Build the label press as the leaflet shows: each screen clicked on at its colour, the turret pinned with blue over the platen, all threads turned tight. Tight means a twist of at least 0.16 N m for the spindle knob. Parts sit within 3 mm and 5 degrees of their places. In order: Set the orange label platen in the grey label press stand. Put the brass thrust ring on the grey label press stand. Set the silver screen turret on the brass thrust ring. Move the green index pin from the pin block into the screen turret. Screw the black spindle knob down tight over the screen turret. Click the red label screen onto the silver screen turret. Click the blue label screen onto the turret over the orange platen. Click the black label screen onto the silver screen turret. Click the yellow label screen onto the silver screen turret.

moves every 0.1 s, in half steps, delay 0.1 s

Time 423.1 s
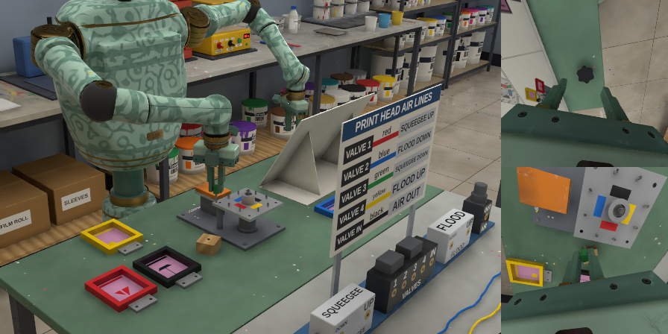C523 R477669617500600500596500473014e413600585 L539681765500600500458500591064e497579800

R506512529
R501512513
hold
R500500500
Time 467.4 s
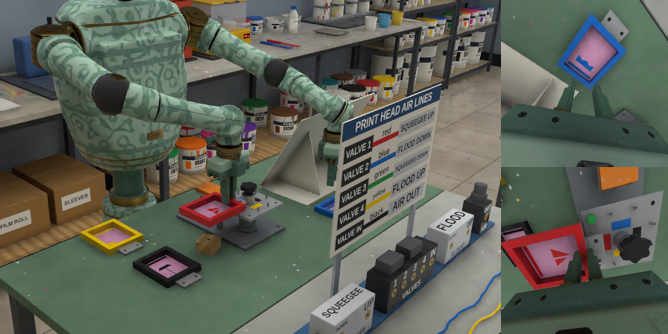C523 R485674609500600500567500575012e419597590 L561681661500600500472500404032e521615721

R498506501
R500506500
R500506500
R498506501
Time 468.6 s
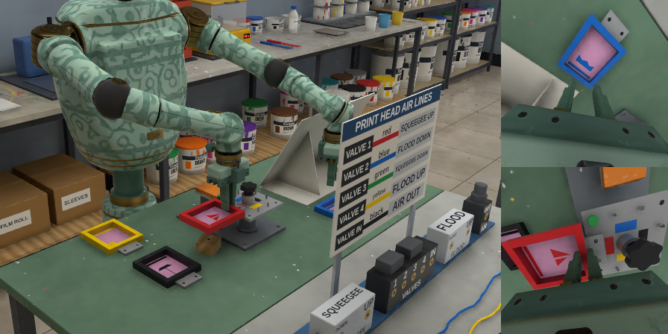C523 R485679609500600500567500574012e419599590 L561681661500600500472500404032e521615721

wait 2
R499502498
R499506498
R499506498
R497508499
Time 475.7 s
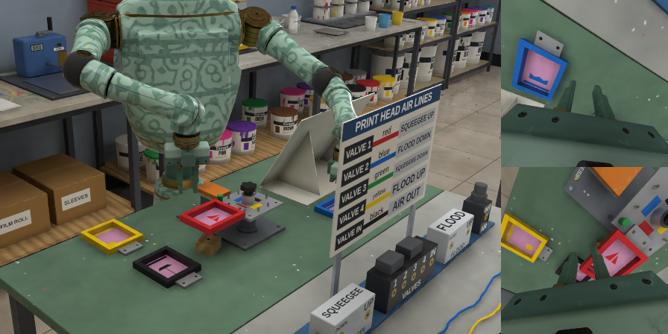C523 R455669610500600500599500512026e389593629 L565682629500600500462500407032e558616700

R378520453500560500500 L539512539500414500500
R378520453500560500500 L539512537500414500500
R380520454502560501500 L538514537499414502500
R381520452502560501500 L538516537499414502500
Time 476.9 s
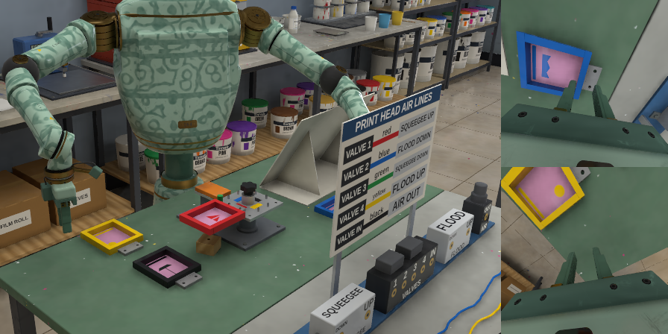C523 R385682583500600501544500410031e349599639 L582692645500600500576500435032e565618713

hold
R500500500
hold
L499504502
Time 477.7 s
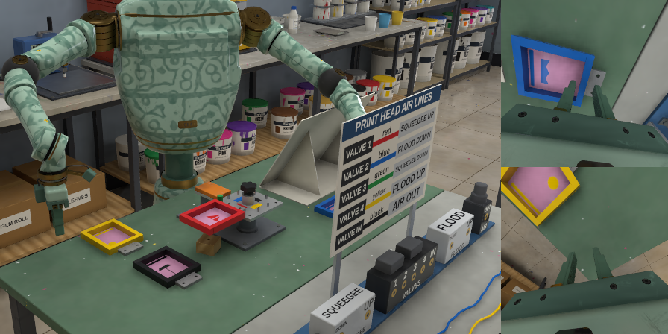C523 R382682582500600500540500408031e349599639 L581698647500600501574501433032e563619713

L499518502
L500508500
hold
L499502502
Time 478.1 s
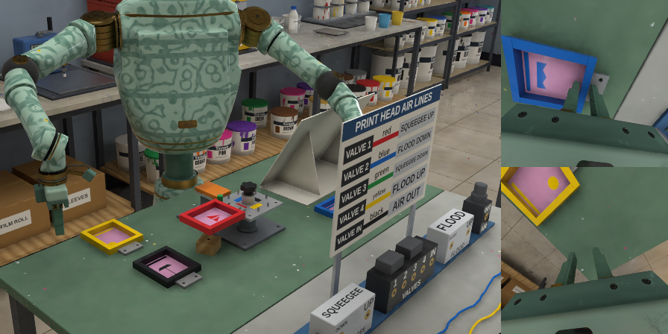C523 R382682582500600500540500408031e349599639 L581701647500600501574501433020e562621712

hold
hold
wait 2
L499500502
L499498502500500500480
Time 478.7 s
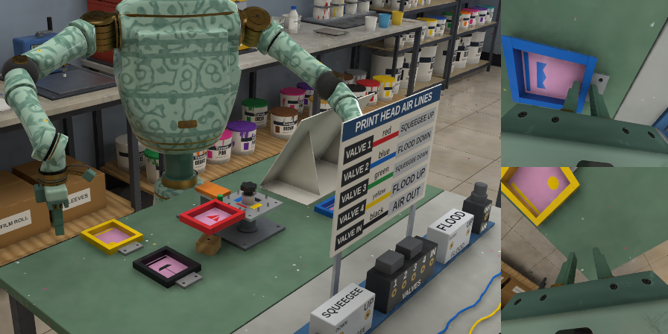C523 R382682582500600500540500408031e349599639 L581701647500600500574500433020e562621712

hold
L500498500
hold
hold
hold
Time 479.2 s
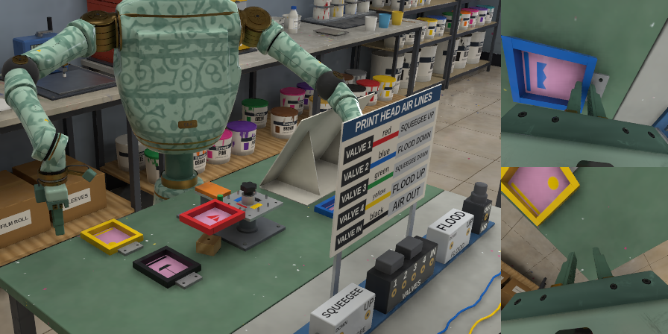C523 R382682582500600500540500408031e349599639 L581701647500600500574500433012e562621712

R499498502 L500466500e516480508
L500434500
L501410503
L501398503
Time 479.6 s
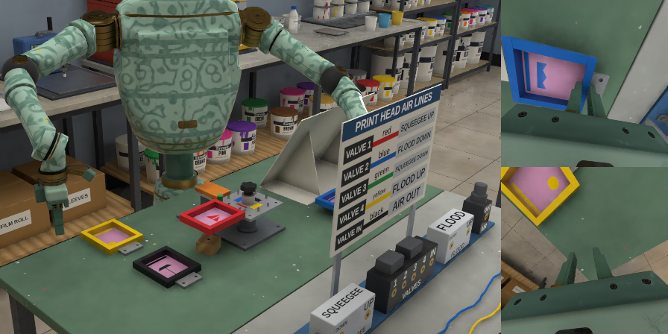C523 R382682582500600500540500408031e349599639 L581692647500600500574500433012e565618714

L499392502
L499392502
L501394503
L502394501
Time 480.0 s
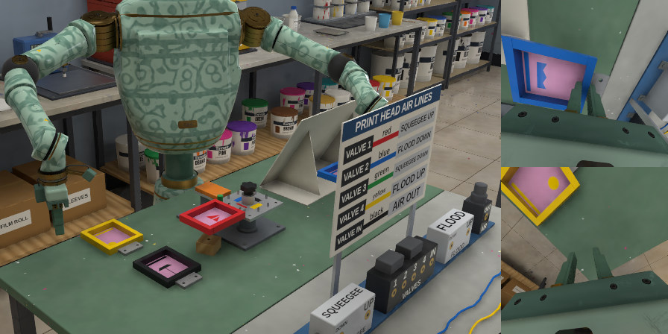C523 R382682582500600500540500408031e349599639 L581670647500600500574500433012e571609718

L500392500
L499392502
L499392502
L499394502
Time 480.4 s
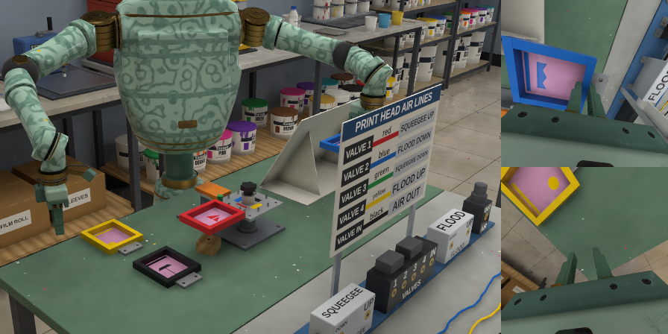C523 R382682582500600500540500408031e349599639 L581647647500600500574500433012e574599719

L499402502
L500416500
L502436501
L499458502
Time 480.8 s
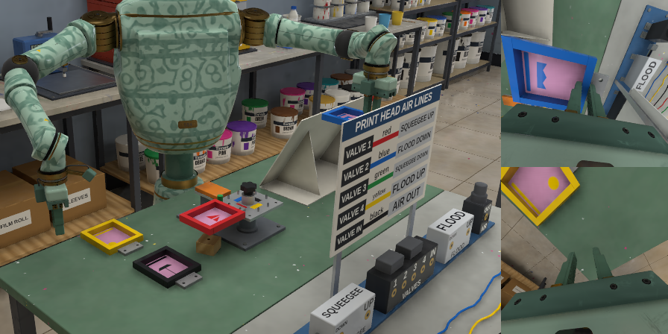C523 R382682582500600500540500408031e349599639 L581627647500600500574500433012e575590717

L499478502
hold
hold
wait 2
B500499503
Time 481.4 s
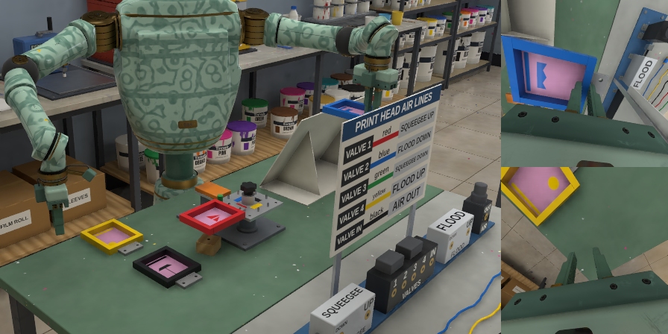C523 R382682582500600500540500408031e349599639 L581624647500600500574500433012e574587717

B501498513
B503497528
B504495542
B505494554
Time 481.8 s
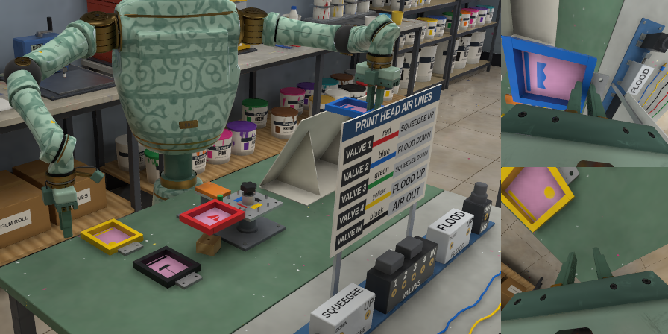C523 R390682577500600500545500411031e352599635 L585624654500600500578500437012e574587721

B505493562
B506492569
B507491572
B507491572
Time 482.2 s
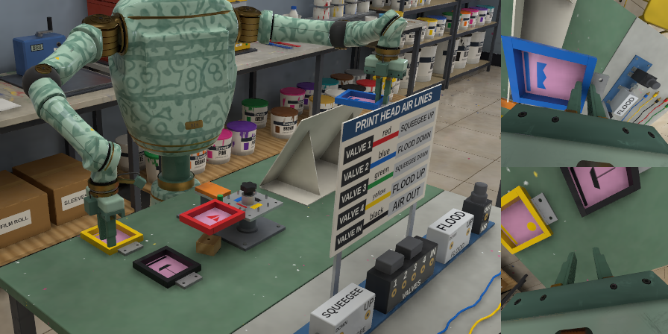C523 R419682567500600500562500421031e370599617 L596624680500600500589500454012e572587743

B506492568
B505493561
R499498501 B505494551
B504495540
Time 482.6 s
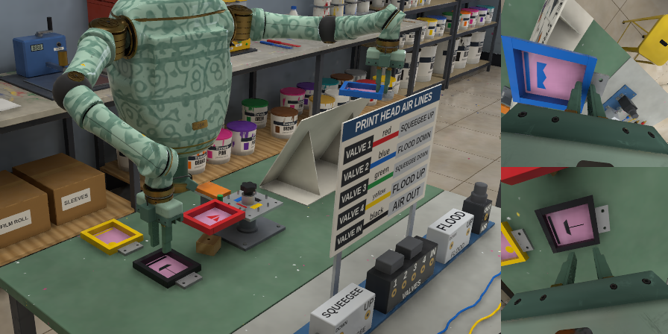C523 R450682563499600500576500435031e393599601 L601624708500600500596500472012e565587766

B502497526
B501499511
hold
hold
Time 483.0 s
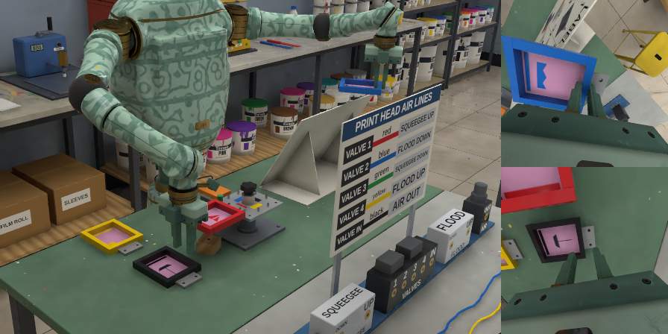C523 R460682562499600500580500440031e403599596 L601624717500600500598500478012e561587775

hold
hold
hold
L472498483500502500500
L443500462500506500500
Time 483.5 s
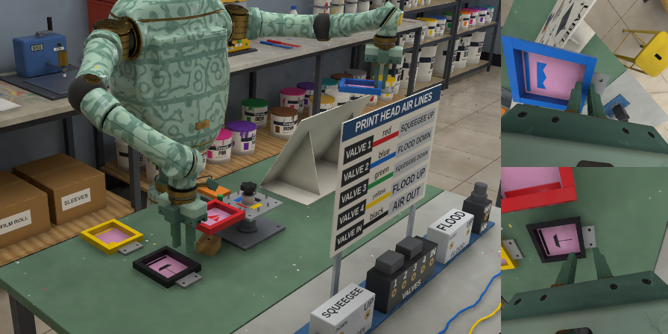C523 R460682562500600500580500440031e403599596 L601624717500600500598500478012e561587774

L416500443500510500500
L402498434501510502500
L394500429499512503500
L394500429498512501500
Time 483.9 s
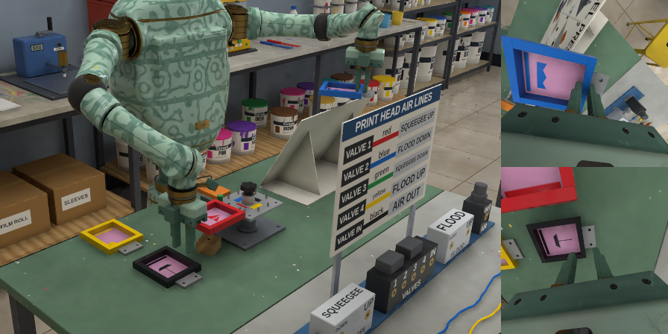C523 R460682562500600500580500440031e403599596 L582624704500600501596500472012e561587772

L394500429498512501500
L394500429499512503500
L394500429499512503500e499500431
L394500429500510500500e495500421
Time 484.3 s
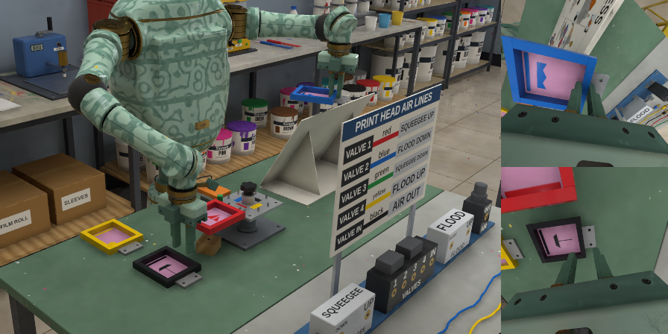C523 R460682562500600500580500440031e403599596 L560625689500600500593500463012e562585761

L395500431500510500500
L394500429498512501500
L397500430499512503500
L394500429499512503500e468496403
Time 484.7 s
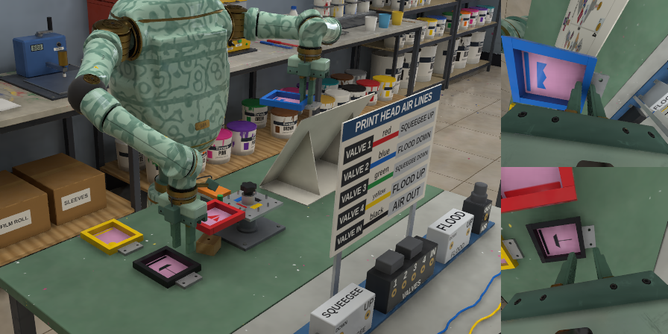C523 R460682562500600500580500440031e403599596 L537625673500600500590500456012e560584743

L394500429498512501500e460500402
L397502430498512501500e453500406
L397512430498510501500e444506407
L398522431498510501500e438514412
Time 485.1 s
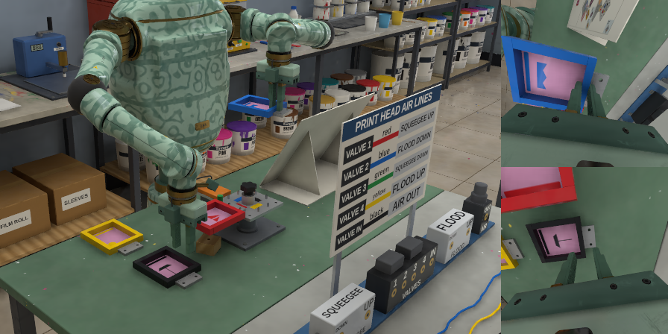C523 R460682562500600500580500440031e403599596 L515626658500600501585500448012e552583722

L403540435498512501500e435530421
L410558438498512501500e431546431
L423578446498510501500e433566447
L435596457498512501500e437580463
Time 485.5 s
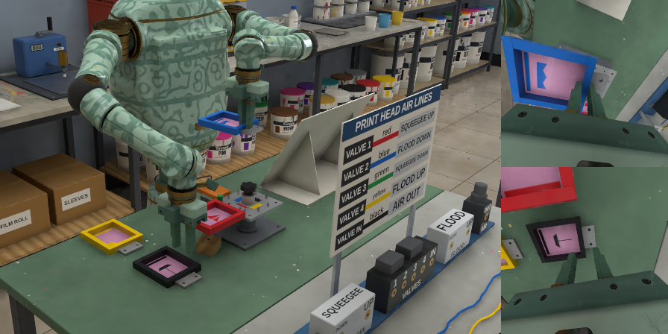C523 R460682562500600500580500440031e403599596 L494636644500600501581500441012e537589704

L455608470498512501500e449584481
L470614481498510501500e458582495
L485606488498508501500e466576506
L494594494497506499500
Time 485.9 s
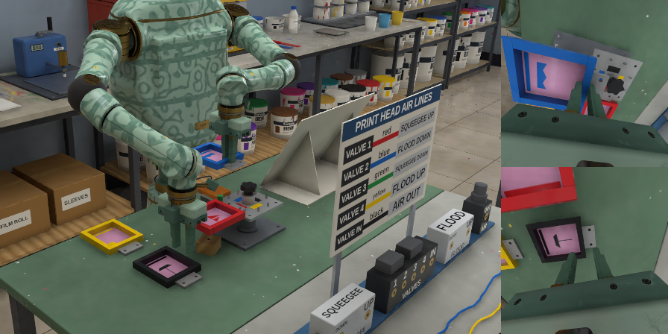C523 R460682562500600500580500440031e403599596 L485660638500600501576501435012e525606699

L500568500
L501546502500502500500
L502524503
L501508502
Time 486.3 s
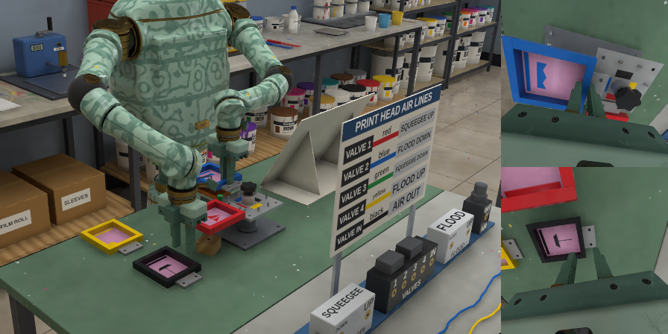C523 R460682562500600500580500440031e403599596 L485673637500600500574500433012e520616701

hold
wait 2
L500504500500498500500
L501508497
L502508499
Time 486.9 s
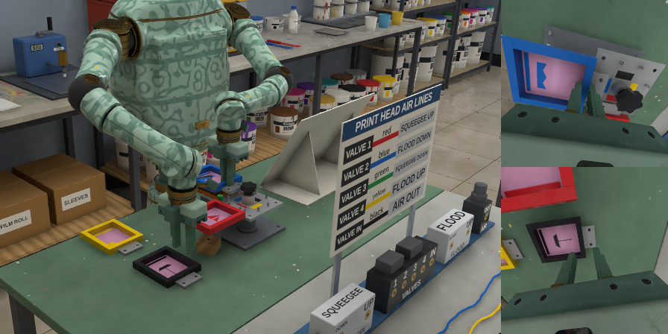C523 R460682562500600500580500440031e403599596 L485674637500600500575500433012e520617701

L500506500
L501506502
L498506501
L500506500
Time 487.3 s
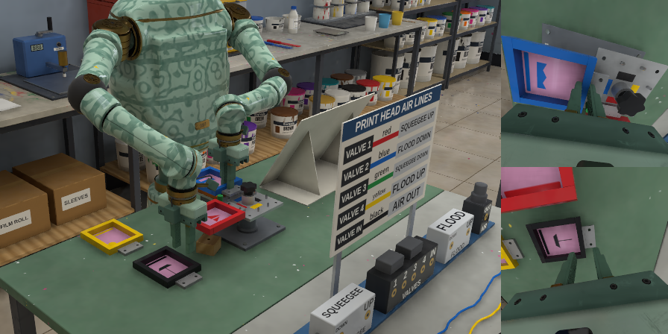C523 R460682562500600500580500440031e403599596 L485676637500600500575500434012e519618701

L500504500
L501504502
L503506501
L501504502
